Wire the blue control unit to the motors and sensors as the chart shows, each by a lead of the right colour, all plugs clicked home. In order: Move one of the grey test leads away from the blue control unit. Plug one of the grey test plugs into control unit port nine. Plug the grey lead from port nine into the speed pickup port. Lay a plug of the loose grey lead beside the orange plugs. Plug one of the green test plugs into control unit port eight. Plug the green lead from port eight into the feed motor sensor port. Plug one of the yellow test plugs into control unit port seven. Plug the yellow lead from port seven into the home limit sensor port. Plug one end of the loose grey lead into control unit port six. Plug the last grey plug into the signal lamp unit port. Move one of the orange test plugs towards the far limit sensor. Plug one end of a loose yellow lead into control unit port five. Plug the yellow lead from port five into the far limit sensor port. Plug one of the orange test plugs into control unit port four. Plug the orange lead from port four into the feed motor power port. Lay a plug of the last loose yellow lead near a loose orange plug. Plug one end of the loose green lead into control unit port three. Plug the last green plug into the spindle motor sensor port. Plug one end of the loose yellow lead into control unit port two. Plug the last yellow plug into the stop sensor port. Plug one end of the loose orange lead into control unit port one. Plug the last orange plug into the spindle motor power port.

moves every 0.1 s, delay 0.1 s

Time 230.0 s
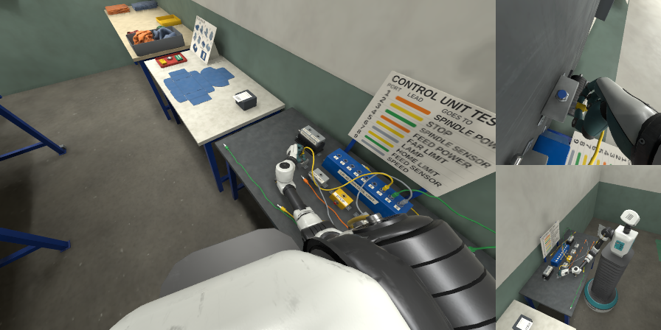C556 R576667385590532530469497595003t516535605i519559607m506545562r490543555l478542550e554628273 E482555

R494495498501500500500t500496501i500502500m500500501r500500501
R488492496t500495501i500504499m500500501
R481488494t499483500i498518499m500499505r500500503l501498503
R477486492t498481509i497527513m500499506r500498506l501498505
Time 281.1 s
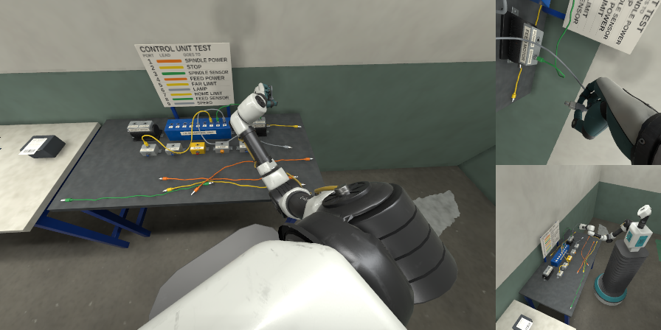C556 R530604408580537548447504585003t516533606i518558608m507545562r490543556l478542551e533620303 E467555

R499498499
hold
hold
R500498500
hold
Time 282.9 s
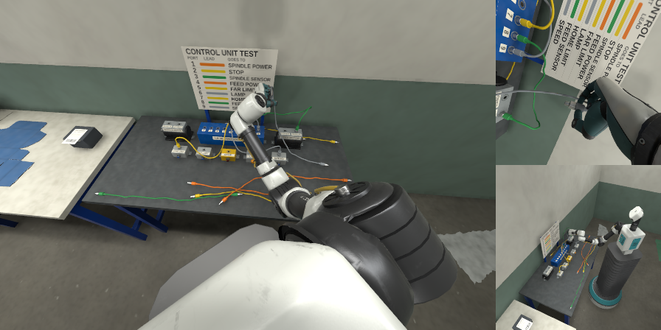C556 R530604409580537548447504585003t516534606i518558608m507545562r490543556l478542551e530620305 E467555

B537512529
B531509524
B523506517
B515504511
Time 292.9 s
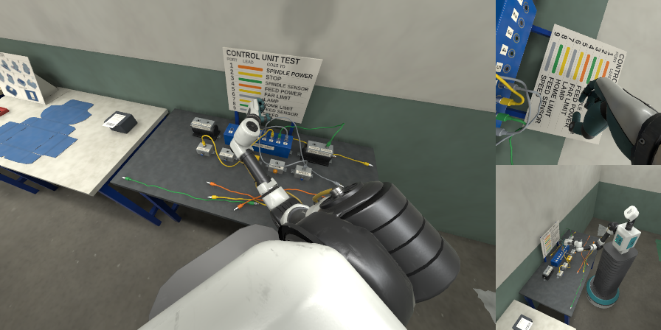C556 R524614403576532556446485583013t518527606i517567607m507544574r490540566l479539560e534626290 E467555

B463470530
B463470530
B465472529
B468474527
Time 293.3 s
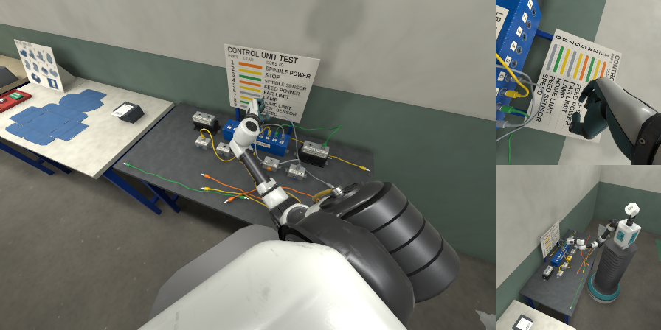C556 R523614403576532556446485583014t517527607i517567607m507544574r490540566l479539560e531626291 E467555

B472477523
B477482519
R497499500500500500500 B482486515
B488491509
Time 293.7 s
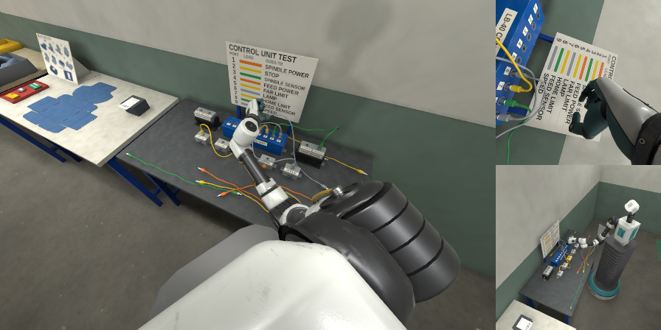C556 R522614403576532556446484583014t517527607i517567607m507544574r490540566l479539560e531626290 E467555

B495496504
R498500501
hold
hold
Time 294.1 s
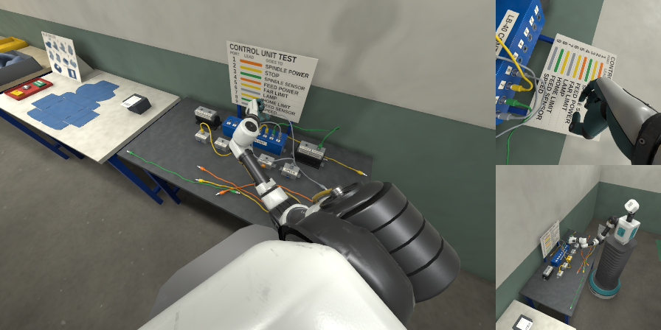C556 R523614403576532556446485583014t517527607i517567607m507544574r490540566l479539560e533626290 E467555

hold
hold
hold
hold
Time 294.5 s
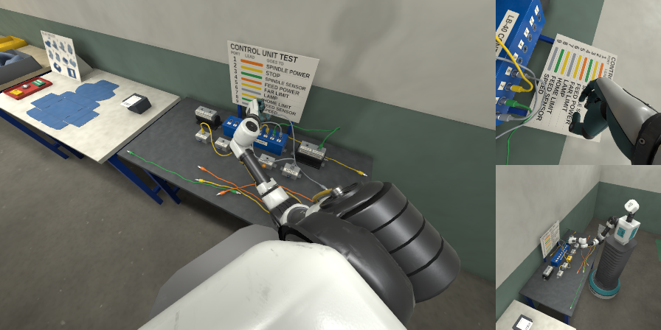C556 R523614403576532556446484583014t517527607i517567607m507544574r490540566l479539560e533626290 E467555

hold
hold
R502496493
R505494487
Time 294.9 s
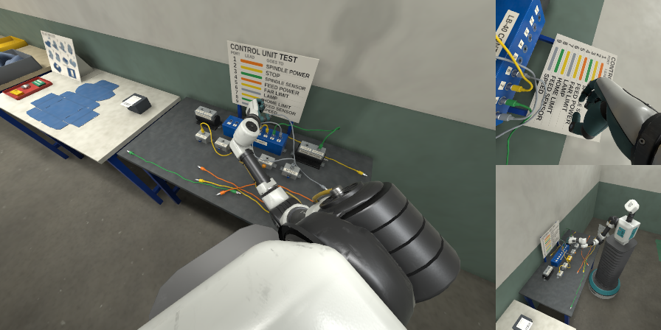C556 R523614403576532556446485583014t517527607i517567607m507544574r490540566l479539560e533626290 E467555

R508494482498499499500
R509495481495498498500
R511498483491498495500
R512501487487497493500
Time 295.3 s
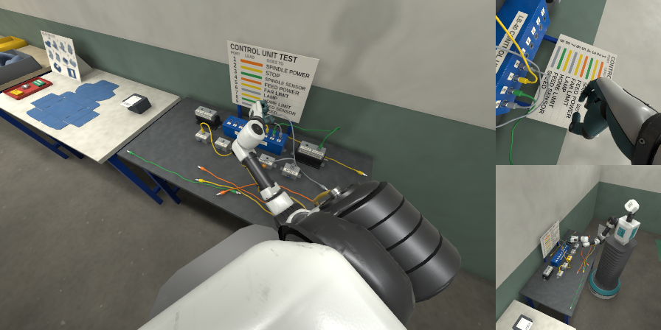C556 R527613395576533556443492582014t517527607i517567607m507544574r490540566l479539560e537628285 E467555

R512504489485495493500
R511504490484495493500
R512504490483495492500
R512504490483495492500
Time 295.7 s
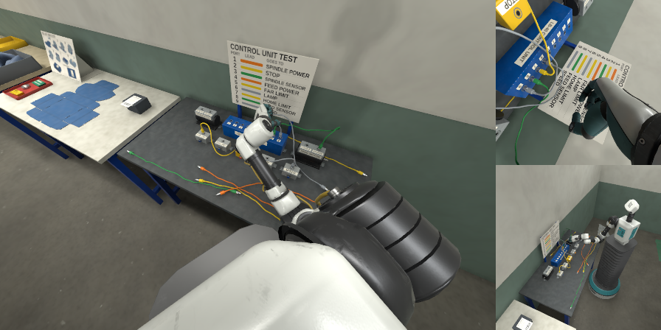C556 R533615391576538553438517577014t517527607i517567607m507544574r490540566l479539560e542627287 E467555

R512504489483494493500
R511504489484494493500
R512504489483494493500
R512505489483495494500
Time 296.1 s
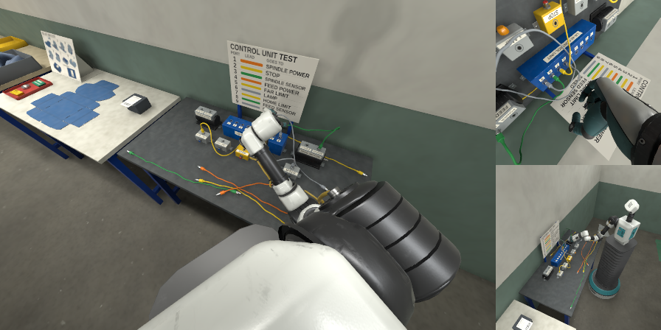C556 R537618387576542551435539565014t517527607i517567607m507544574r490540566l479539560e547626289 E467555

R512504490483495494500
R512504490483495495500
R513504490483494495500
R513505489483494495500
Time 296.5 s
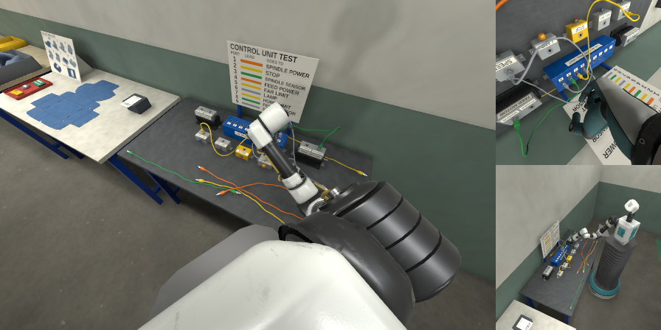C556 R543621382575548545434558547014t517527607i517567607m507544574r490540566l479539560e555622294 E467555

R513506489483495496500
R513505489483495496500
R513505489482494497500
R513505489482494497500
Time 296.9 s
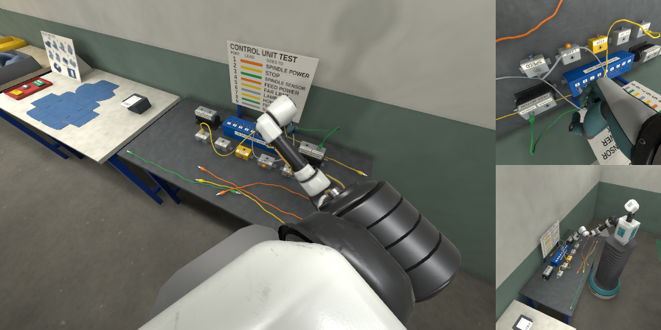C556 R549624378575554539435572525014t517527607i517567608m507544574r490540566l479539560e564617298 E467555

R514505489482494498500
R515506489483494499500
R515506489482494499500
R515506488482494499500
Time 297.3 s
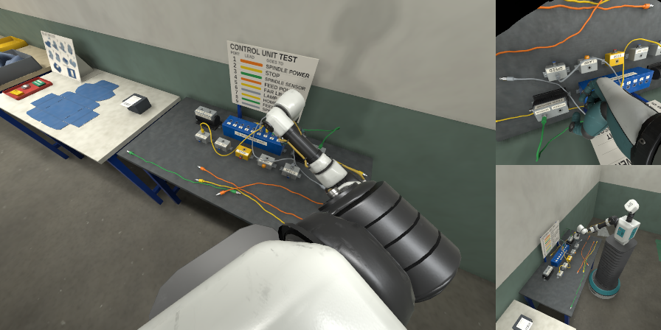C556 R556628372573562530436577496014t517527607i517567608m507544574r490540566l479539560e577607303 E467555

R515506488482495501500
R516506488482495502500
R517507488482495503500
R517507487482494503500
